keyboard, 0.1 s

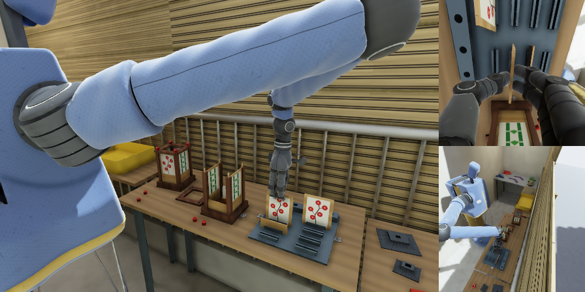R 210 468 824, -3 100 -4, -53 -5 -85, 0, tips 0 -12 176, 15 10 178, -15 10 178. Base. Camera 595, -1 31 95, 100 4 0

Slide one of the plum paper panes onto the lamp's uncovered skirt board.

> a2 r13 w1
